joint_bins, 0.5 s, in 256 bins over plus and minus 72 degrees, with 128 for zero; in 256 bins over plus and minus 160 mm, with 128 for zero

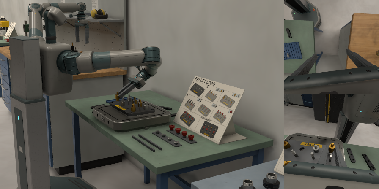R joints 103 50 -121 109 -38 95 -122, 351 -272 135, -83 16 -54, 19 98 0, 25. L joints -22 132 29 88 128 -91 18, 540 468 394, 0 0 -100, 0 100 0, 128. Torso joints 623. Base. Camera -980 -2135 703, 61 75 -24, 78 -63 0

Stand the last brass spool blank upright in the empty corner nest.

126 127 128 127 127 127 127 0 128 128 128 128 128 128 128 255 128 128 128 128
